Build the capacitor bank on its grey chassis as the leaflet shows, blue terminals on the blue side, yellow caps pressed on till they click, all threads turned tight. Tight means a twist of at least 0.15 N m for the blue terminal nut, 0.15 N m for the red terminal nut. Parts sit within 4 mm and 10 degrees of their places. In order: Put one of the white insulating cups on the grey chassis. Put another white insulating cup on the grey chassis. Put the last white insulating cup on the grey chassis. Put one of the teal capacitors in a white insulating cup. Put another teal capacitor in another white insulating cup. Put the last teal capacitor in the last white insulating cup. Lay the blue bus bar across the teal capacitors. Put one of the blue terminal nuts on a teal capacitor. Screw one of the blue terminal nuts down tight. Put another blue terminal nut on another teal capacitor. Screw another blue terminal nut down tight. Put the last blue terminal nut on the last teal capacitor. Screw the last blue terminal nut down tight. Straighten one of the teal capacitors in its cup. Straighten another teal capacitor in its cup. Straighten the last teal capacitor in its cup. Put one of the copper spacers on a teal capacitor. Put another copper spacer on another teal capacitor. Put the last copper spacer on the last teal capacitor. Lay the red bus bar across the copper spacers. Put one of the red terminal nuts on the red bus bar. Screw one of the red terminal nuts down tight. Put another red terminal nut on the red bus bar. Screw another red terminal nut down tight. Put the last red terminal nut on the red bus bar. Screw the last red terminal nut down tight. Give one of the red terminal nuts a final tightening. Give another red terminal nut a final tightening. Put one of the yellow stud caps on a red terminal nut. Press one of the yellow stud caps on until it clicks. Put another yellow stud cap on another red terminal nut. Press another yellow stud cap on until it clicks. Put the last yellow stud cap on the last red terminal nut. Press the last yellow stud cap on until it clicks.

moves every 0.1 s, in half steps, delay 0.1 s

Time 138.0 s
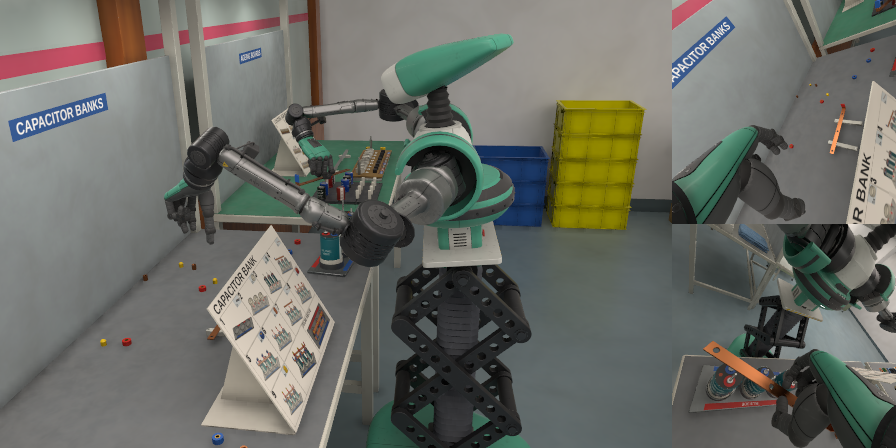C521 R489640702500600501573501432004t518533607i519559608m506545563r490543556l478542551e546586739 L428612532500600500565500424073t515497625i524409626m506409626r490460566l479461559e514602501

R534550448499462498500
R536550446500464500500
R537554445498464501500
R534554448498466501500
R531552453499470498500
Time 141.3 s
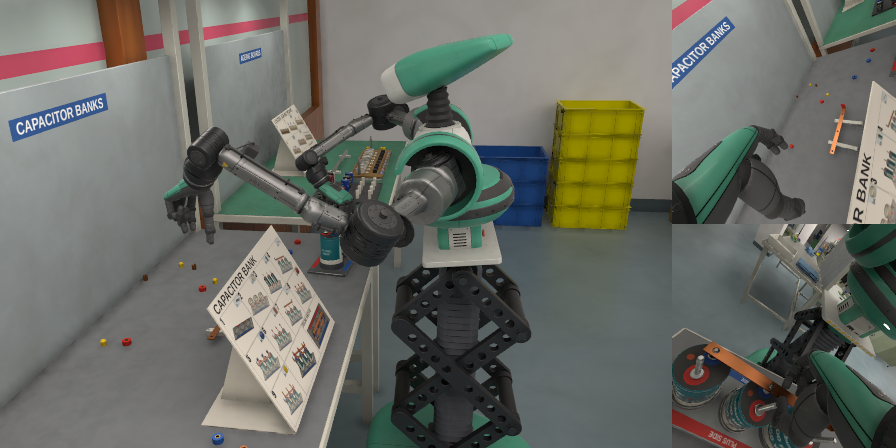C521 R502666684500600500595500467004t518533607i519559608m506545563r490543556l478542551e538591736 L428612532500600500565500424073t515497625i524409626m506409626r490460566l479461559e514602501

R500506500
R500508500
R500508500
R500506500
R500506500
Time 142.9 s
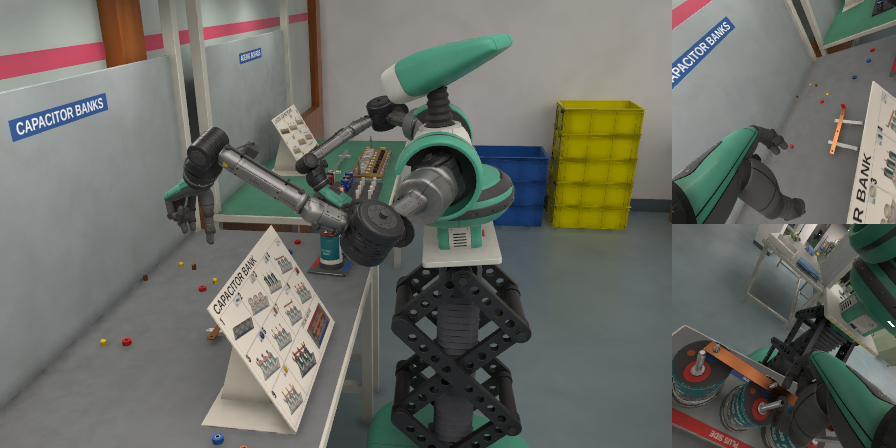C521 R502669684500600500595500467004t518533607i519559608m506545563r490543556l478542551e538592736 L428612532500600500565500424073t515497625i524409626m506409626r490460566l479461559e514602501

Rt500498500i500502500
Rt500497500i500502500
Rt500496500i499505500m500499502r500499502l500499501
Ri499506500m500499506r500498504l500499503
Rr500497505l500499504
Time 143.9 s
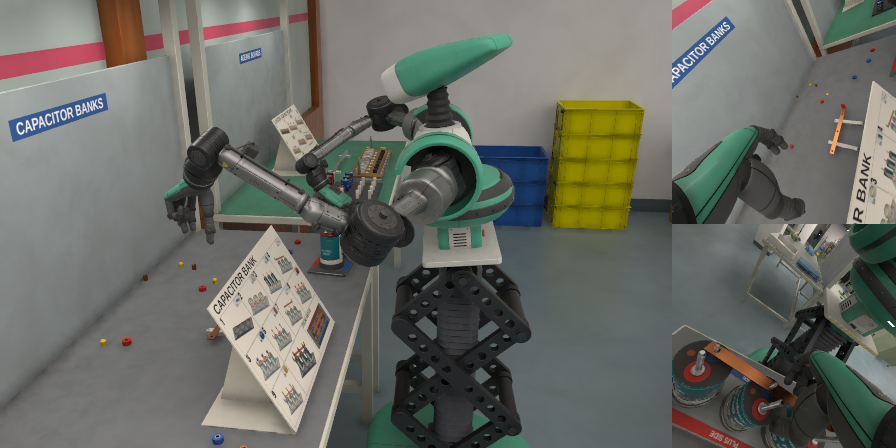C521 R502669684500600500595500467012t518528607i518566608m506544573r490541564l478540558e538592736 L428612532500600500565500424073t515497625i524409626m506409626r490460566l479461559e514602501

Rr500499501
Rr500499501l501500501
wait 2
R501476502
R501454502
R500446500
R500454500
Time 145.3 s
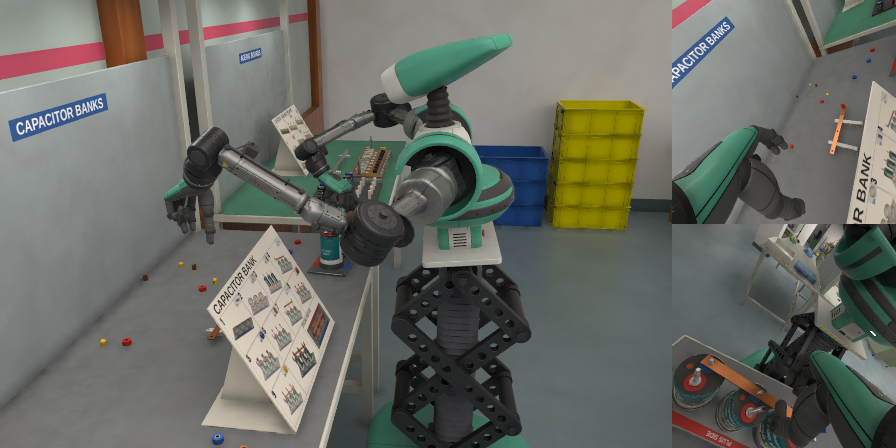C521 R502658684500600499595500467012t518528607i518566608m506544574r490540566l479539560e540589737 L428612532500600500565500424073t515497625i524409626m506409626r490460566l479461559e514602501

Rt500497504i499504506
Rt500487513i497516515
Rt501475517i497530516
Rt498469512i499532508
Rt499474503
Rt497486498
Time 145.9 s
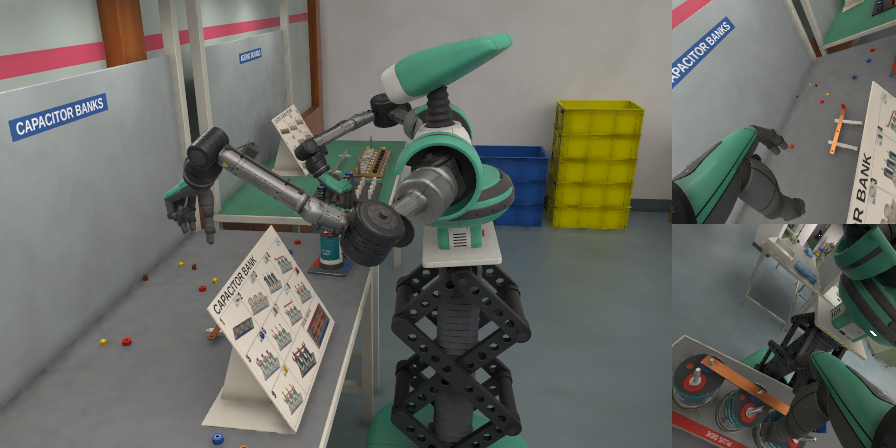C521 R502658684500600499595500467061t517497625i515602625m506544574r490540566l479539560e540589737 L428612532500600500565500424073t515497625i524409626m506409625r490460566l479461559e514602501

hold
Ri500501500
hold
hold
R485492507500506500500t500507501i500497501
R466486516500514500500t500513502i500492502
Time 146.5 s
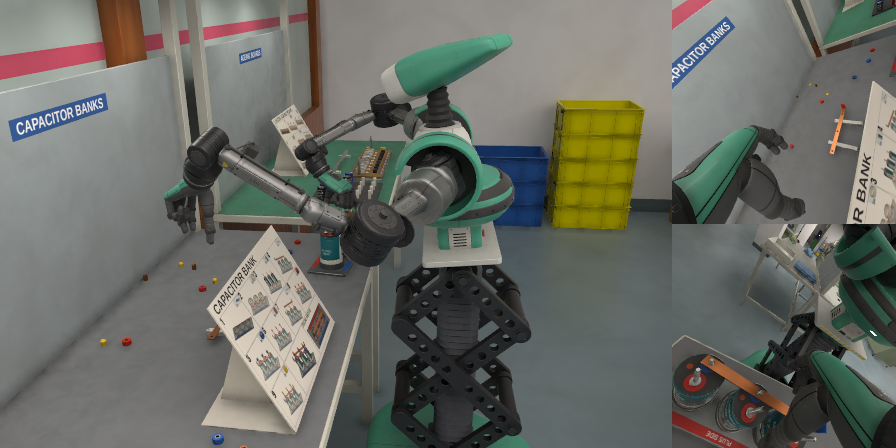C521 R502658684500600499594500467071t515488623i515605624m506544574r490540566l479539560e540589737 L428612532500600500565500424073t515497625i524409626m506409626r490460566l479461559e514602501

R441488520500524500500t500515501i500488501e481492490
R427498522500532500500t500512500i500490500e472496485
R416506518500536500500t500510500i500494499e466500481
R417510513498536501500t500511500i500492500e461506478
R422516503498536501500t500513500i500489500e462506477
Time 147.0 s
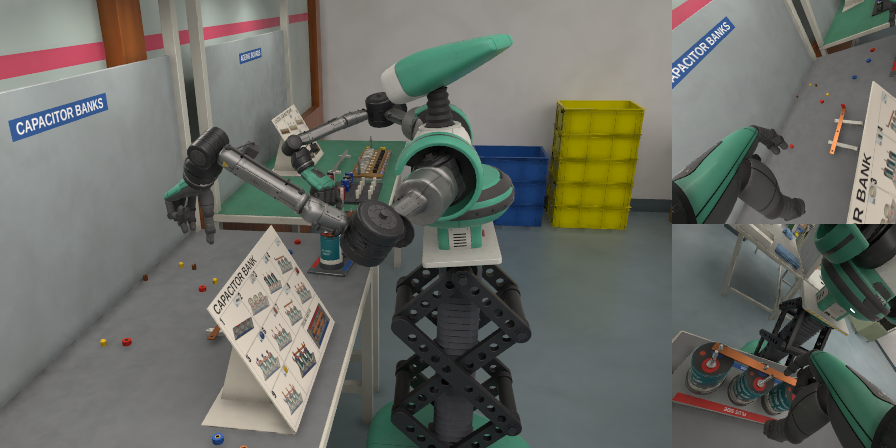C521 R487657688500600499585500448045t515507625i515590626m506544574r490540566l479539560e535588734 L428612532500600500565500424073t515497625i524409626m506409626r490460566l479461559e514602501

R425516498500538500500t500510500i500490500
R427520491501538502500t500503500i500490500
R430522485501538502500t500501500i500495500
R432524479501536502500t500502500i500494500
R434526474498538501500t500500499i500496499
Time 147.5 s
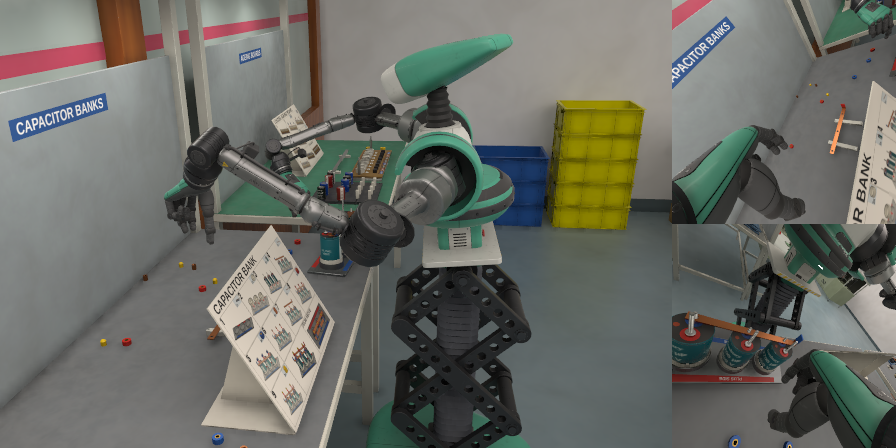C521 R468662688500600500564500423026t515519625i515575626m506544574r490540566l479539560e525591727 L428612532500600500565500424073t515497625i524409626m506409626r490460566l479461559e514602501

R437530469498538501500t500506499i500491499m500500499r500500499l500500499e467516470
R440534466500538503500t500501500i500498500m499500500r500501500l500499500e470512470
R442538460501538502500t500506499i500495499m500500499r500500499l500500499
R446542457500538500500t500499500i500503500m500500501r500500501l500500501
R449550454498536501500
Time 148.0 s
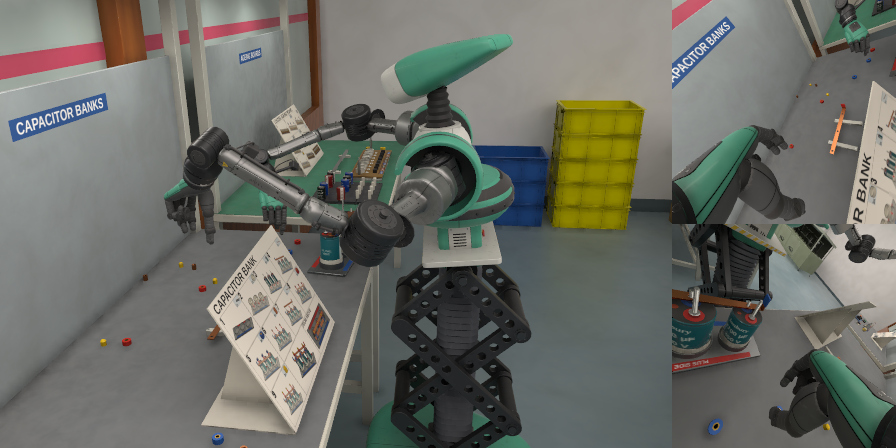C521 R451671679500600500532500405016t515524624i515568625m506544574r490540565l479539559e515598717 L428612532500600500565500424073t515497625i524409626m506409626r490460566l479461559e514602501

R454556458500534503500
R463554468501528502500
R473544481501520502500
R487526490l500500499
R496510495498504501500
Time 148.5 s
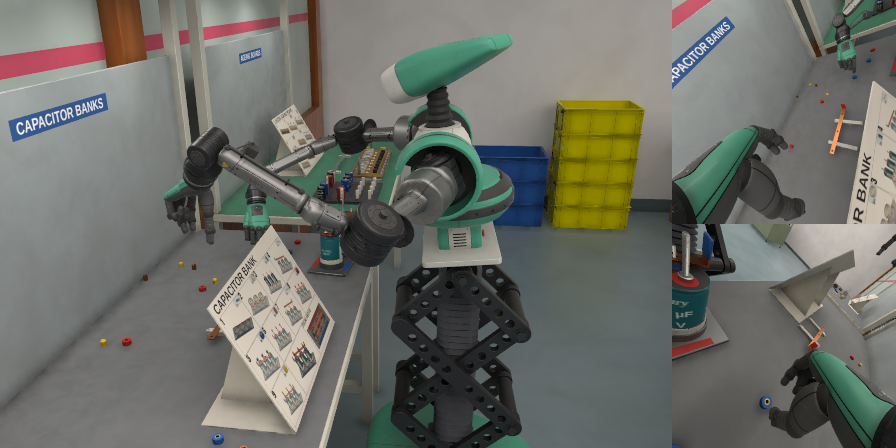C521 R441683671500600500509500400020t515522624i515571625m506544575r490540566l479539560e510605711 L428612532500600500565500424073t515497625i524409626m506409626r490460566l479461559e514602501

hold
hold
R503512503500504500500
R504528505500510500500
R504538505500512500500
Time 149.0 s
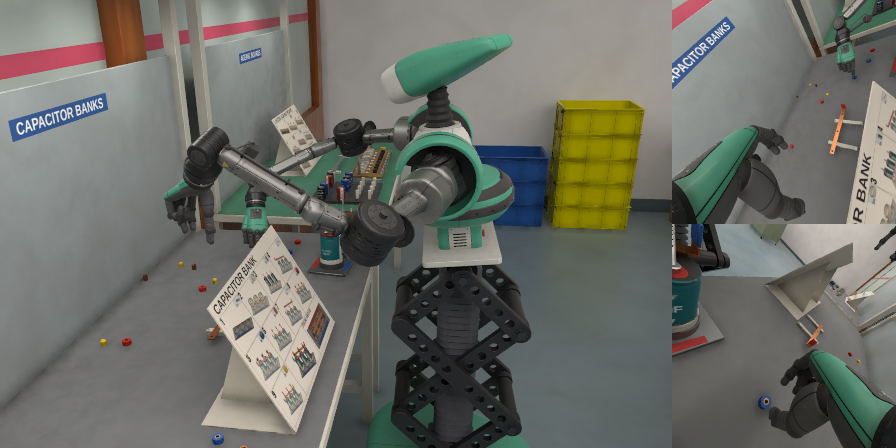C521 R441684671500600500507500400021t515522624i515571625m506544575r490540566l478539559e511605711 L428612532500600500565500424073t515497625i524409626m506409626r490460566l479461559e514602501

R503538503501512502500
R501534502
R501530502
R500518500
hold
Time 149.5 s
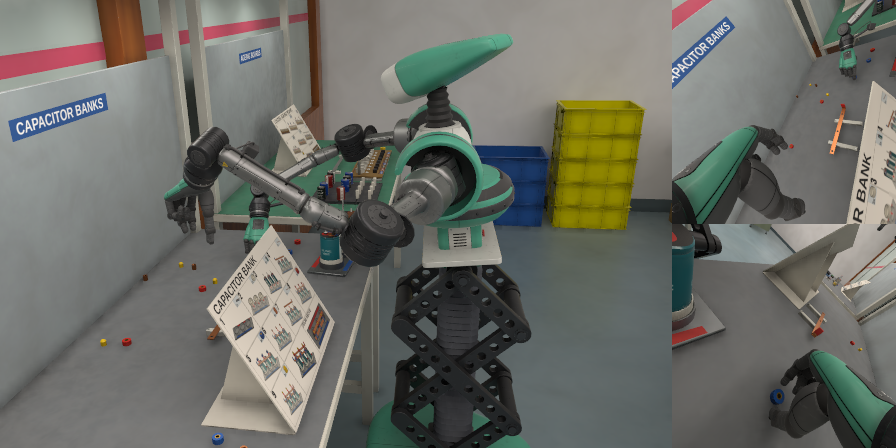C521 R442694671500600500500500400021t515522624i515571625m506544575r490540566l478539559e512611711 L428612532500600500565500424073t515497625i524409626m506409626r490460566l479461559e514602501

hold
Rt500502500i500498500
Rt500504500i500496500
hold
Rt500503500i500496500
Rt500503500i500496500
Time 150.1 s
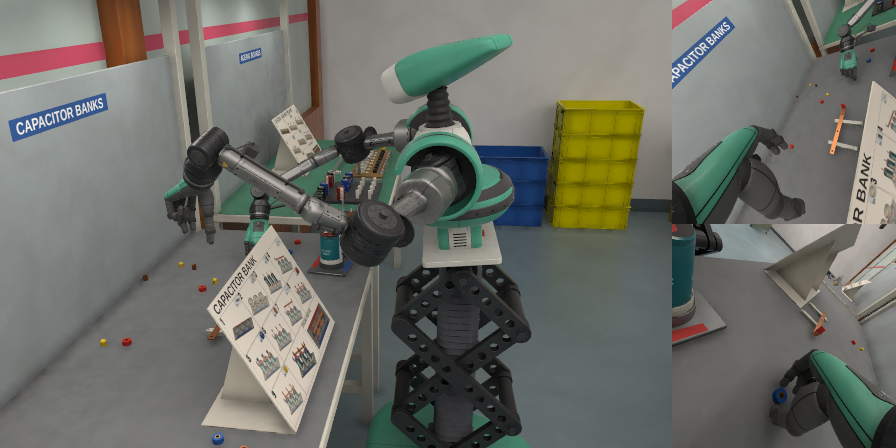C521 R442694671499600500500500400016t515525624i515568625m506544575r490540566l478539559e512611711 L428612532500600500565500424073t515497625i524409626m506409626r490460566l479461559e514602501

Rt500503500i500496500
Rt500503500i500496500
Rt500503500i500496500
Rt500503500i500495500
Rt500501500i500498500
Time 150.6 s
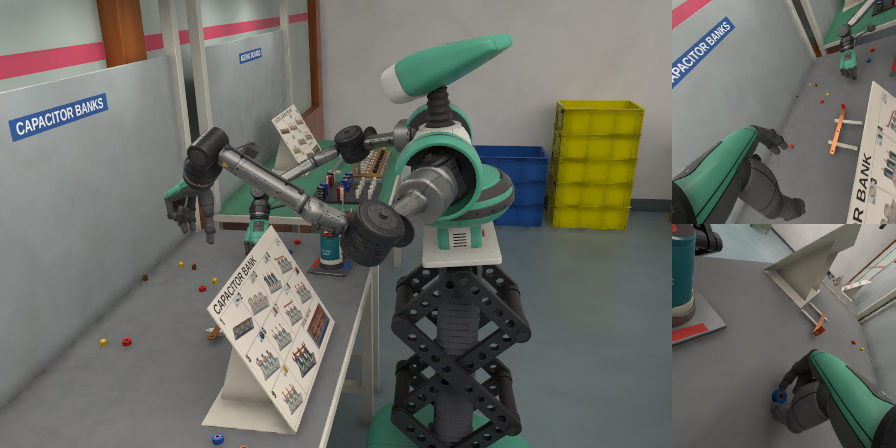C521 R442694671499600500500500400010t515529624i516563626m506544575r490540566l478539559e512611711 L428612532500600500565500424073t515497625i524409626m506409626r490460566l479461559e514602501

Rt500505499i501495498m500500498r500500498l501500499
Rt500510497i501491496m500500497r500500497l501500497
Rt501511497i502490497m500500497r500500497
Rt501512497m500500497r500500497l501500497
Rt501511497i501490497m500500497r500500497
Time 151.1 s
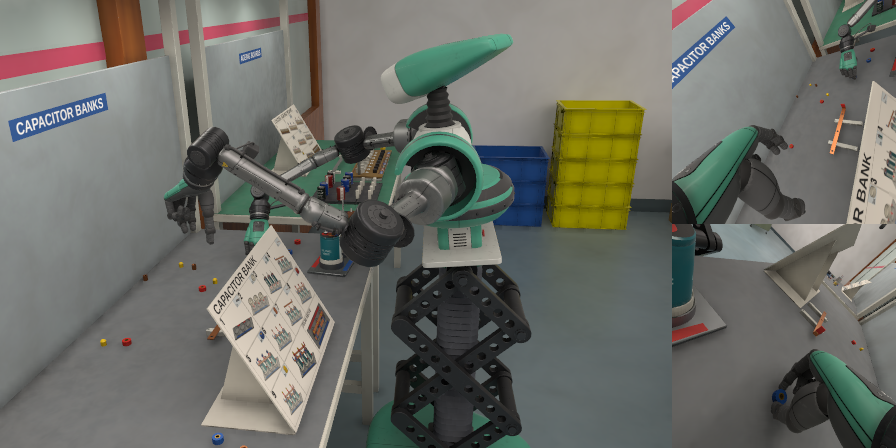C521 R442694671499600500500500400008t515530624i516562625m506544572r490540563l479539557e512611711 L428612532500600500565500424073t515497625i524409626m506409626r490460566l479461559e514602501

Rm500500497r500500497l500500498
Rm500500497r500500497l500500498
hold
Rm500500497r500501497l500501498
R500494500
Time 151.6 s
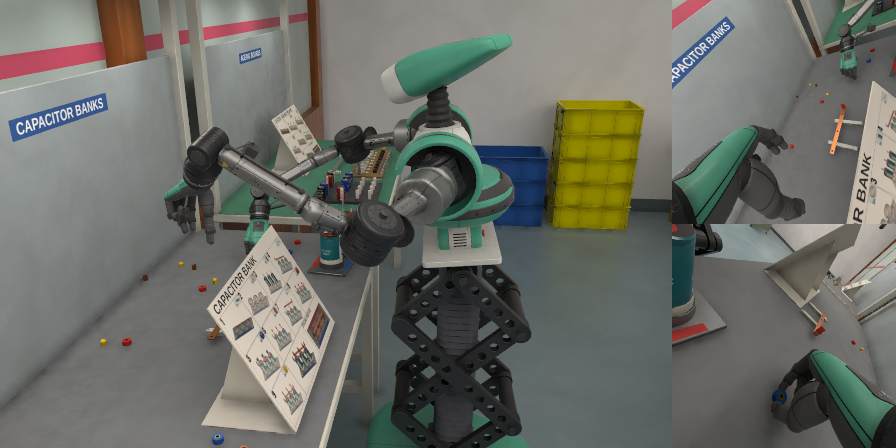C521 R442694671499600500500500400008t515530624i515562625m507544567r490540559l479540553e512611711 L428612532500600500565500424073t515497625i524409626m506409626r490460566l479461559e514602501

R500474500m500500497
R501448502m500500497r499501499l500501499
R508422504500496500500e512450527
R519406505500490500500e516442531
R536402509499486498500m500501499r500502499l500501499e529442541
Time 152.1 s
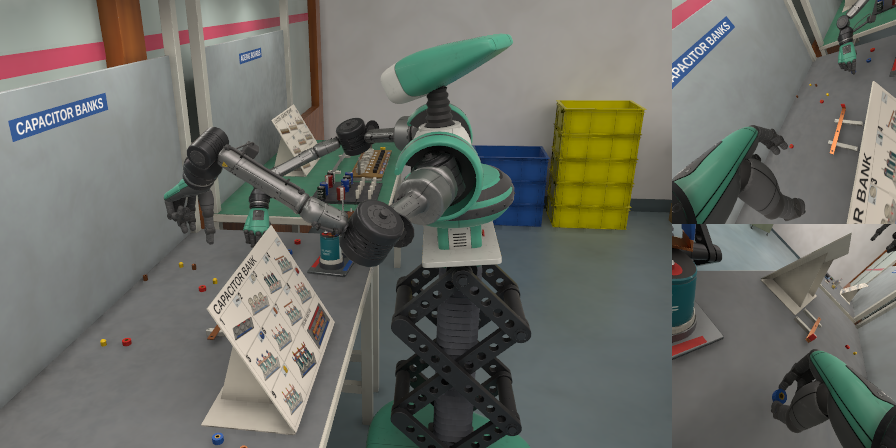C521 R443680672499600500502501400008t515530624i515562625m507544563r490541557l478541551e514602716 L428612532500600500565500424073t515497625i524409626m506409626r490460566l479461559e514602501

R554408515499484498500e541448549
R569418520499484498500e549454553
R577424524500484500500
R584436526502482499500
R590442526500482497500
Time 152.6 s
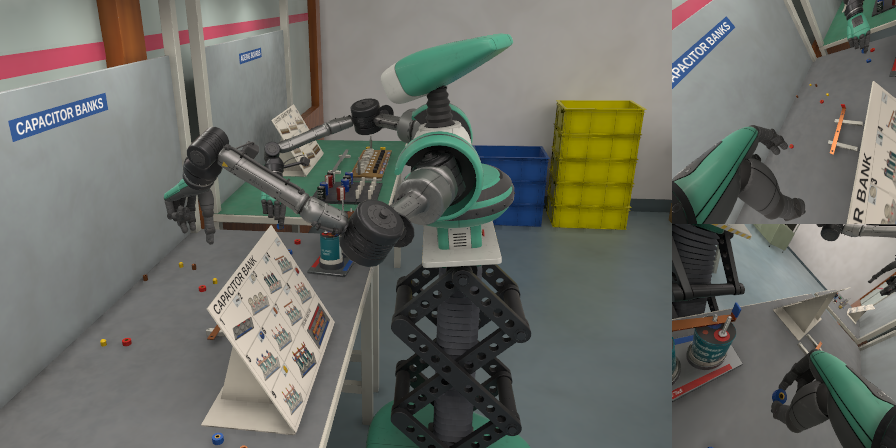C521 R458661676498600500515500401008t515530624i515562625m507545562r490543556l478542551e524592727 L428612532500600500565500424073t515497625i524409626m506409626r490460566l479461559e514602501

R594450528500482497500e574480545
R597456528500482497500e576486541
R600464529500482497500e582492538
R603470529499482498500
R602480532499484498500
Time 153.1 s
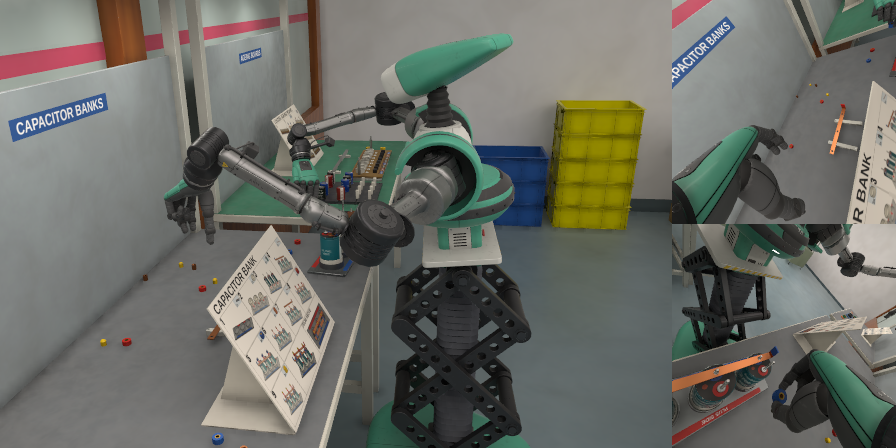C521 R484649684499600500531500405008t515530624i515562625m507545562r490543556l478542551e548588740 L428612532500600500565500424073t515497625i524409626m506409626r490460566l479461559e514602501

R599492531502484499500
R584516526502486499500
R562536518500490497500
R535548510500494497500
R514546504500496497500
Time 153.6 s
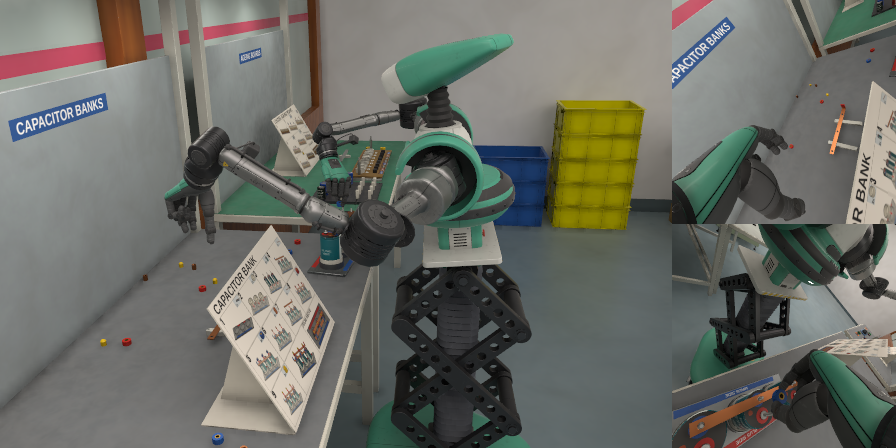C521 R503653689499600500541500409008t515530624i515562625m507545562r490543556l478542551e564594744 L428612532500600500565500424073t515497625i524409626m506409626r490460566l479461559e514602501

R501530502
hold
hold
hold
R503500500
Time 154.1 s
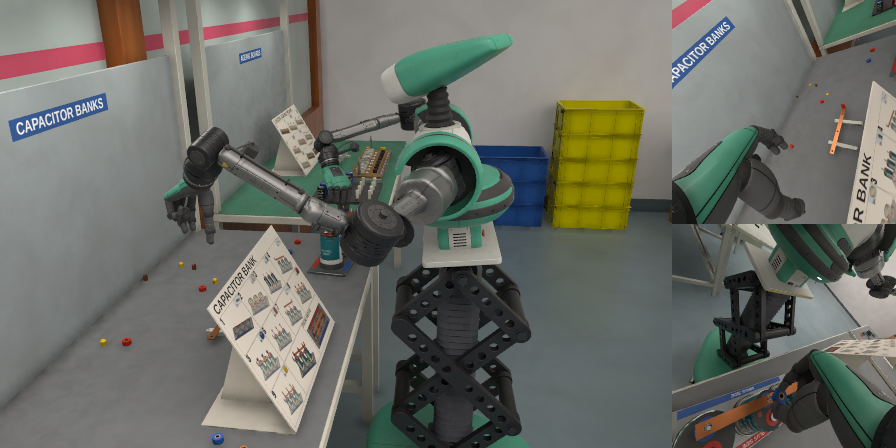C521 R503657690500600500542500409008t515530624i515562625m507545562r490543556l478542551e563594744 L428612532500600500565500424073t515497625i524409626m506409626r490460566l479461559e514602501

R503504500
R504506499
R504508499
R503508500
R501510502
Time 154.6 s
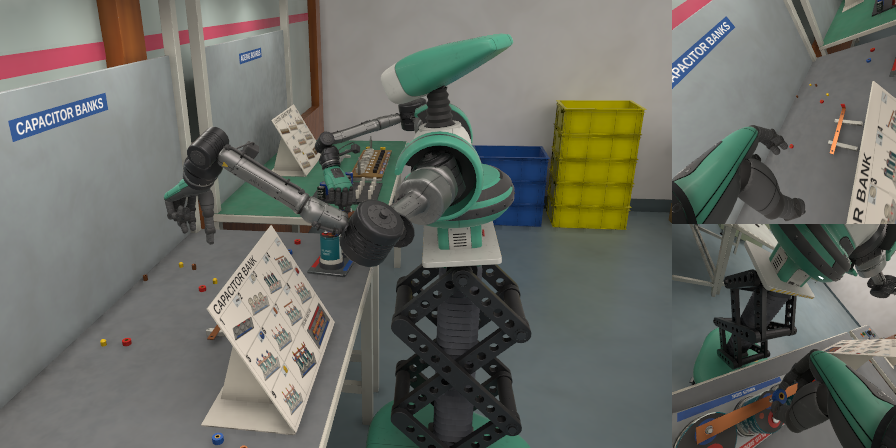C521 R504659690500600500542500409008t515530624i515562625m507545562r490543556l478542551e564595744 L428612532500600500565500424073t515497625i524409626m506409626r490460566l479461559e514602501

R500510500
R500510500
R500508500
R500508500
R500510500
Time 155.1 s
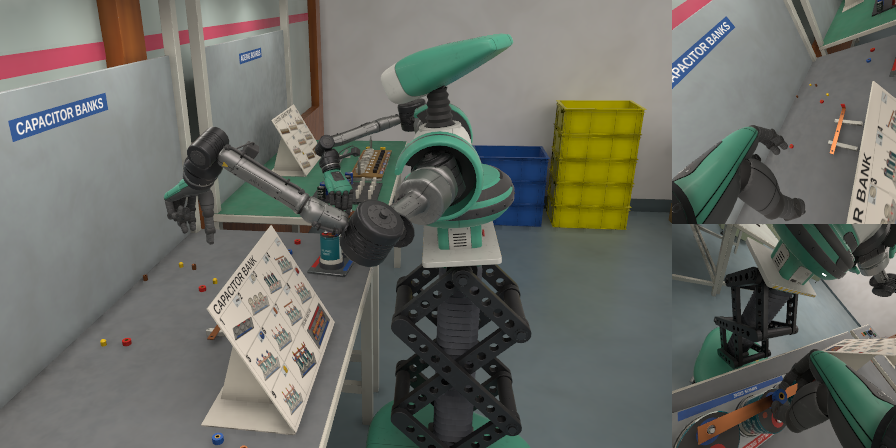C521 R504661690500600500542500409008t515530624i515562625m507545562r490543556l478542551e564595744 L428612532500600500565500424073t515497625i524409626m506409626r490460566l479461559e514602501

R500510500
R502508499
hold
hold
R500500500
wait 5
R501500502t500506498i501494498
Rt500501500i500499500
Rt500499500i500501500
Rt500498500i500501500
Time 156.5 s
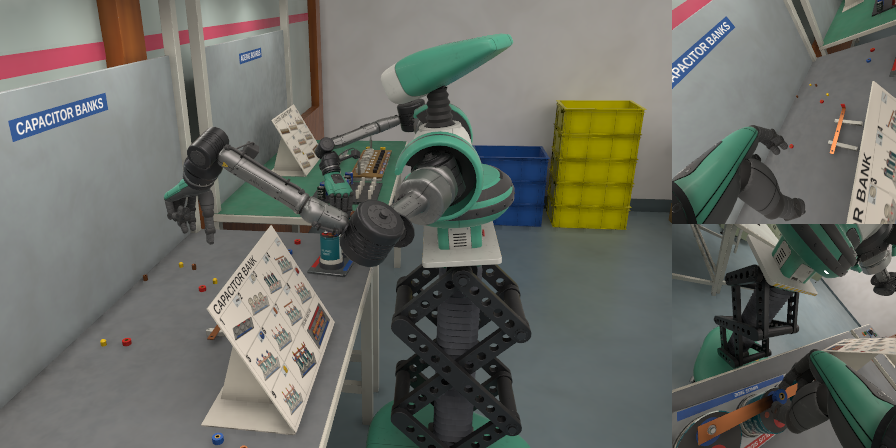C521 R504663690500600500542500409011t515528624i515563625m507545562r490543556l478542551e563595744 L428612532500600500565500424073t515497625i524409626m506409626r490460566l479461559e514602501

Rt500498500i500502500
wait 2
Ri500502500m500500502r500499502l500499501
R500498500i500502500m500499507r500498506l501498505
R498496501i500502500m500499505r500499504l500498504
Rm500499507l501499506
Rm500500505r500500502
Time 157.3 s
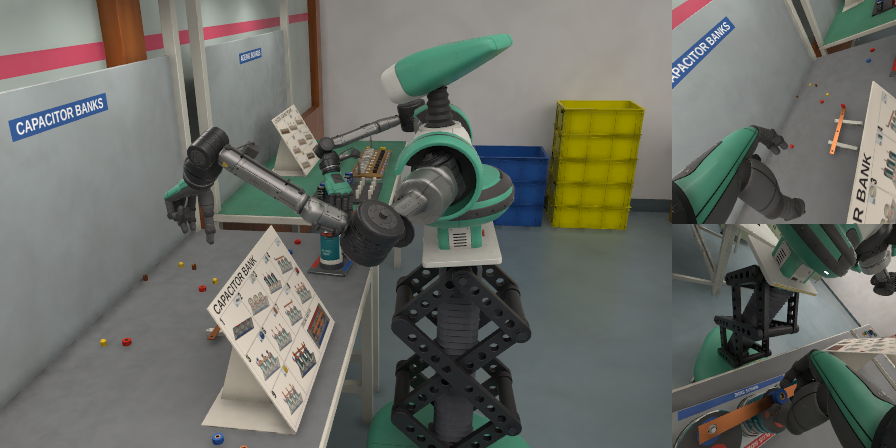C521 R504663690500600500542500409013t515527624i515567625m507544569r490541561l478540556e563595744 L428612532500600500565500424073t515497625i524409626m506409626r490460566l479461559e514602501

Rm499500505l501499504
Rr500500502l500500502
Rr500500502l500500501
Rm500500501r500500502
hold
Rt501503500i500496500r500499502
Rt501504500i500495500
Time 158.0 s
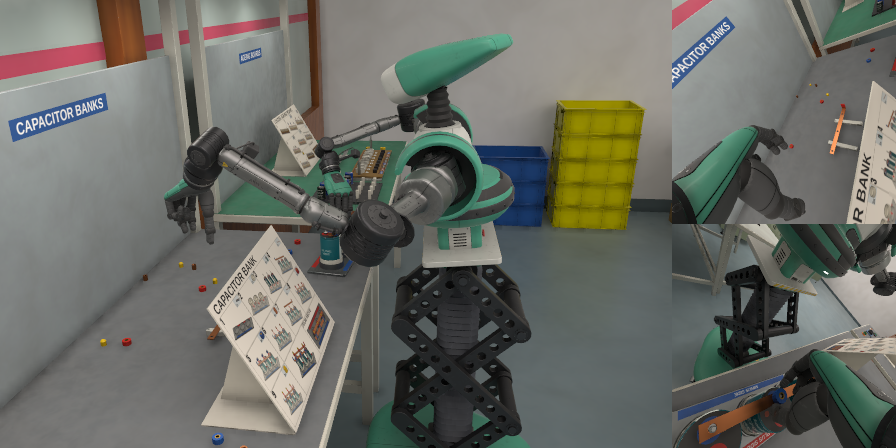C521 R504663690500600500542500409013t515527624i515567625m506543574r490541565l478539560e563595744 L428612532500600500565500424073t515497625i524409626m506409626r490460566l479461559e514602501

R500498500t500504500i500495500
Rt500503500i500495500
Rt500501500i500497499
Rt501506498i501493497m500500498r500500498l500500499
Rt501510497i502489496m500500497r500500497l501500497
Rt501510497m500500497r500500497
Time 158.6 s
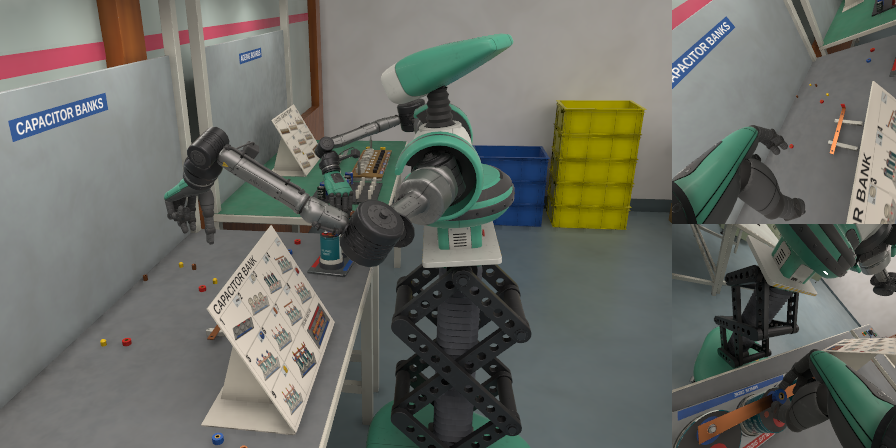C521 R504662690500600500542500409008t515530624i516562625m506544573r490540565l478539559e563595744 L428612532500600500565500424073t515497625i524409626m506409626r490460566l479461559e514602501

Rm500500497r500500497l501501497
Rm500500497r500500497
Rm500500497r500500497l500500498
Rm500500497r500500497l500500498
hold
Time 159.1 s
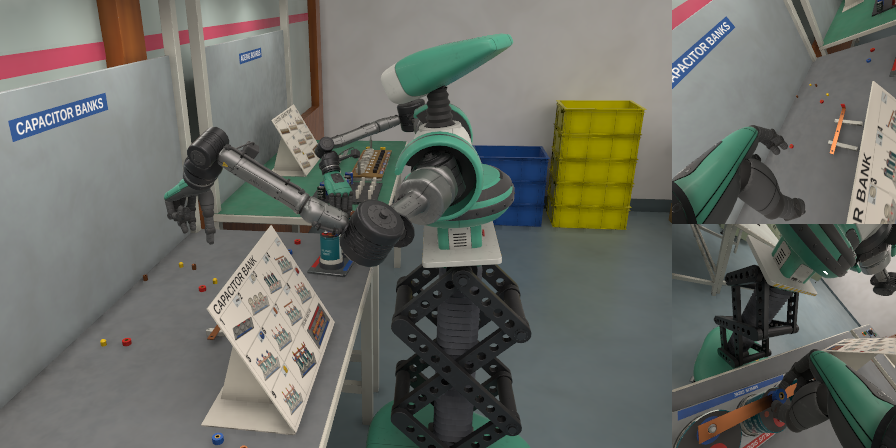C521 R504662690500600500542500409007t516531624i516562625m506544567r490540559l479540554e563595744 L428612532500600500565500424073t515497625i524409626m506409626r490460566l479461559e514602501

Rm500500497r500501497l500501498
hold
Rm500500497l500501498
Rm500501498r499501499
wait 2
Rm500500499r500502499
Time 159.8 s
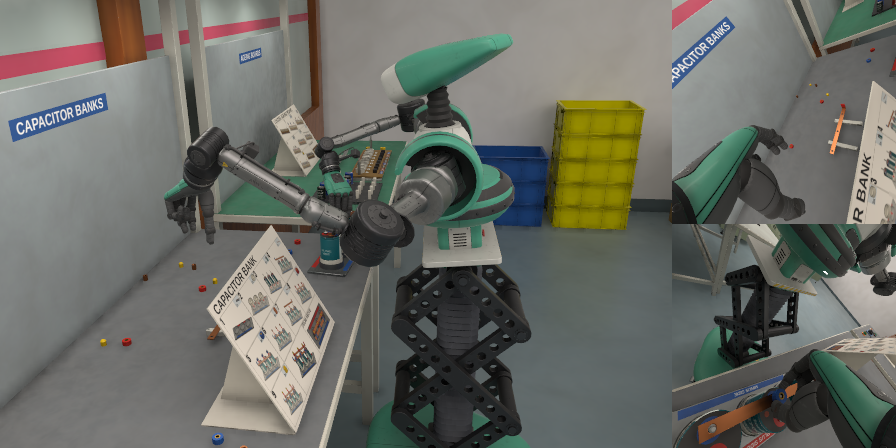C521 R504662690500600500542500409008t516531624i516562625m506545563r490543556l478541551e563595744 L428612532500600500565500424073t515497625i524409626m506409626r490460566l479461559e514602501

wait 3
Rt501508498i501492498m500500501r500500501l500500501
Rt500497500i500503500m500500502r500499502
Rt499495500i501505500m500500503r500499502l500499502
Rt494497500i505503500m500500503r500499502l501499502
R500500500t489501500i510499500r500500502
Rt487505500i512495500m500500502l501500502
Rt491507500i509493500r500500501
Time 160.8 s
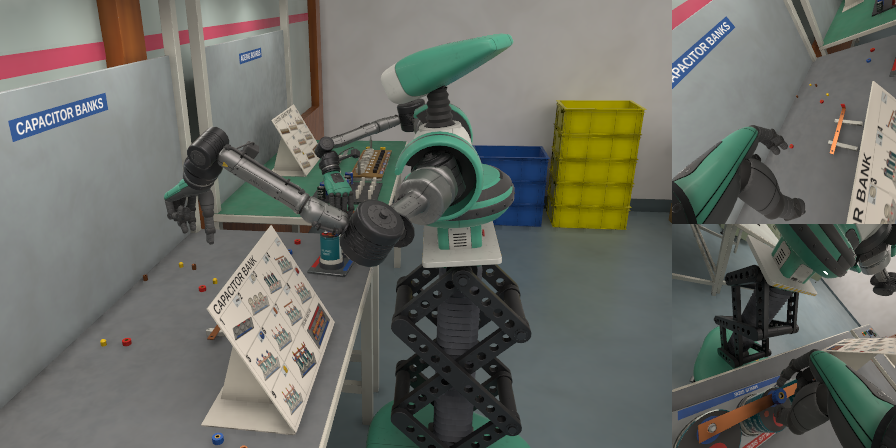C521 R504662690500600500542500409010t505529624i526564625m506545567r490542559l479540554e563595744 L428612532500600500565500424073t515497625i524409626m506409626r490460566l479461559e514602501

Rt498508500i503492499r500500501
Rt505511499i496490498m500500501l500500501
Rt509512498i493488496r500500501
Rt511508499i495492498m500500501
hold
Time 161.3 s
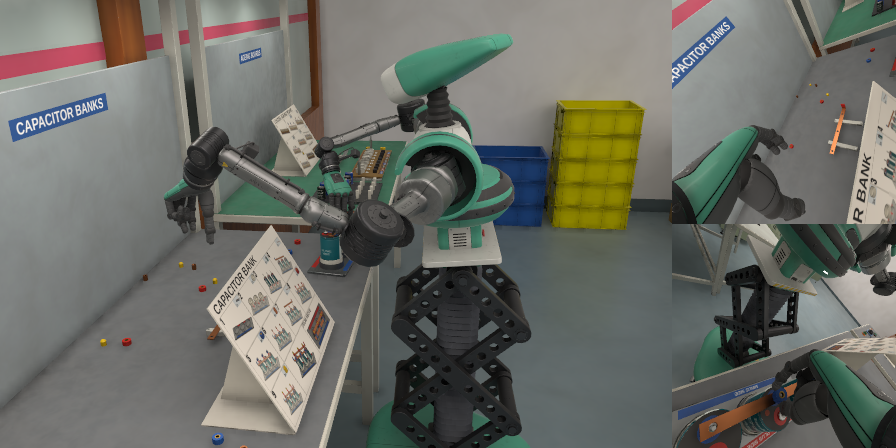C521 R504663690500600500542500409000t504536624i527556625m506545568r490542561l478540555e563595744 L428612532500600500565500424073t515497625i524409626m506409626r490460566l479461559e514602501

Rt510507498i495493497
Rt510508497m500500501
Rt510509497i494492496
Rt511510496i495491496
Ri495490496r500500501l500500501
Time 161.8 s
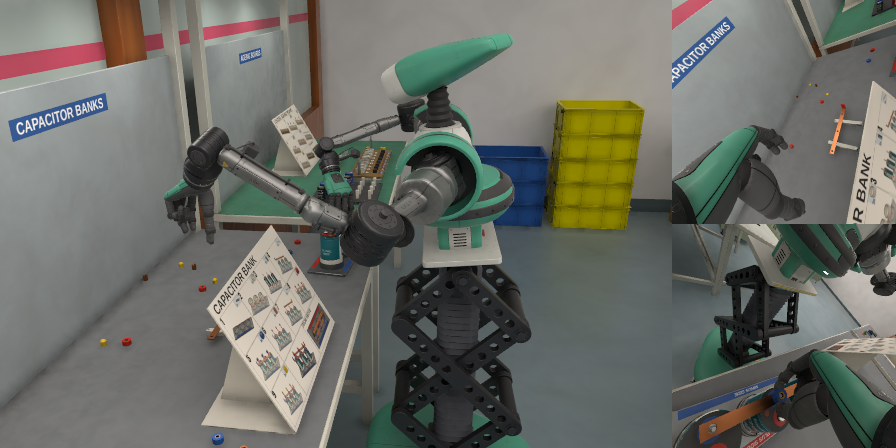C521 R504662690500600500542500409005t510532624i522560625m506545569r490542561l478540556e563595744 L428612532500600500565500424073t515497625i524409626m506409626r490460566l479461559e514602501

Rt509512496i496489496
Rt508513496
Rt503499500i498502500
Rt501496500i499505500
Rt500495500i499505500
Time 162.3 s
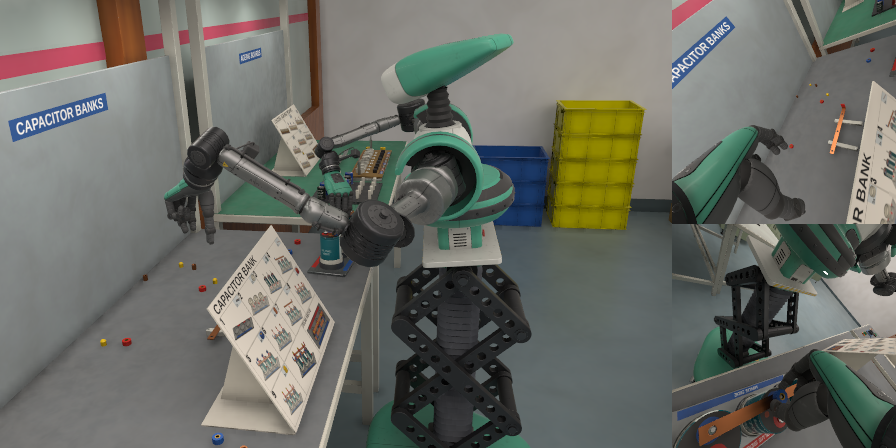C521 R504662690500600500542500409008t517531624i516563625m506545569r490542562l478540556e563595744 L428612531500600500565500424073t515497625i524409626m506409626r490460566l479461559e514602501

Rt496496500i502503500
Rt490500500i508500500
Rt486504500i513496500
Rt487507500i512493500
Rt494508499i506493499
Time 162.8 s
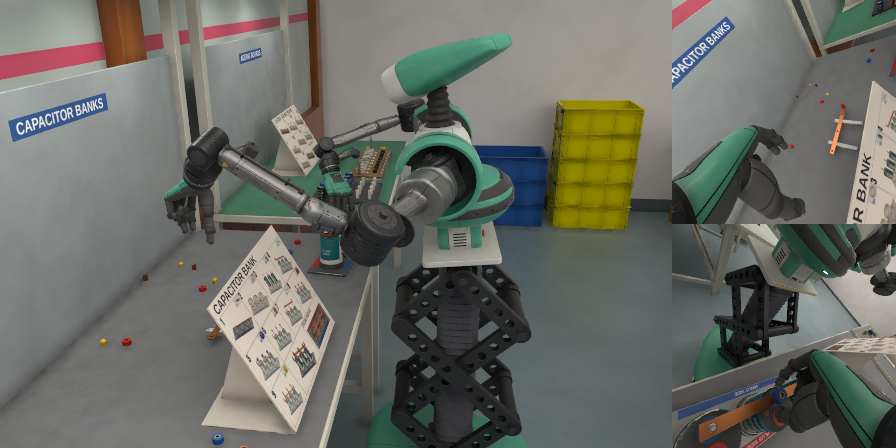C521 R504662690500600500542500409010t505529624i527564626m506545569r490542562l478540556e563595744 L428612532500600500565500424073t515497625i524409626m506409626r490460566l479461559e514602501

Rt502510499i498491498
Rt508512498i494488496
Rt510512498i494489496
Rt510507499i495493498
Rt510507499
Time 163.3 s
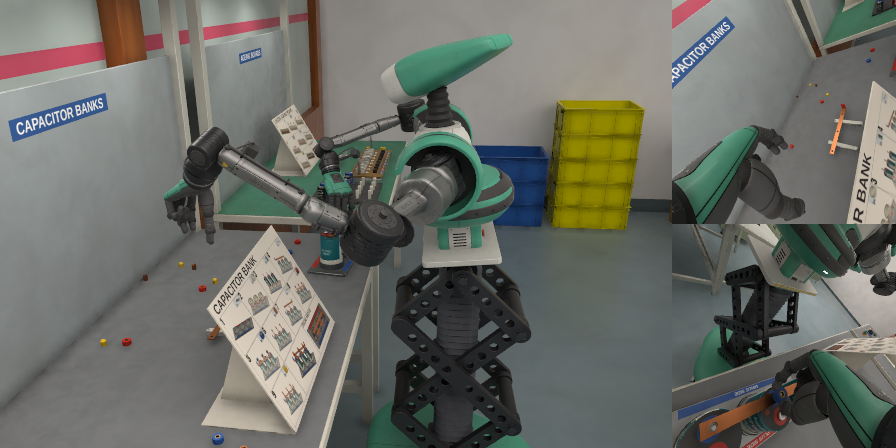C521 R504662690500600500542500409000t504536624i527556624m506545569r490542562l478540556e563595744 L428612532500600500565500424073t515497625i524409626m506409626r490460566l479461559e514602501

Rt511507498i495493497
Rt511509497i495492496
Rt511510496i495492496
Rt510511496i495491496
Rt509512496i495489496
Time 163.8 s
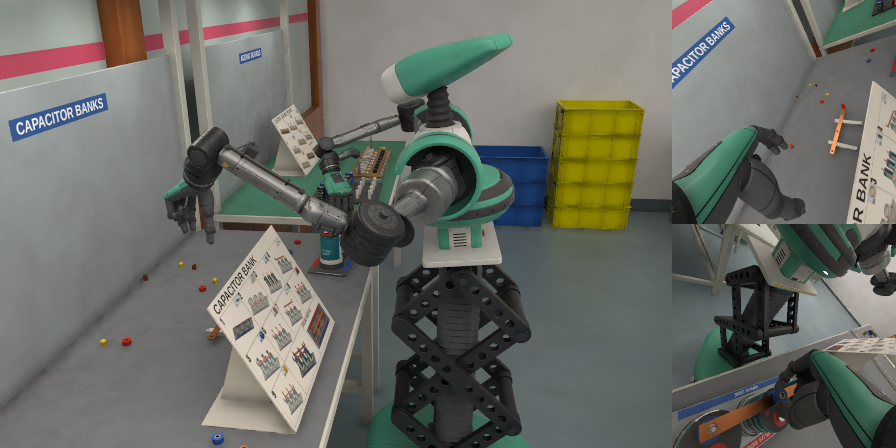C521 R504662690500600500542500409005t511533624i522560625m506545569r490542562l478540556e563595744 L428612532500600500565500424073t515497625i524409626m506409626r490460566l479461559e514602501

Rt508512496
Ri499488496
Rt501497500i499503500
Rt500494500i499505500
Rt498494500i501505500
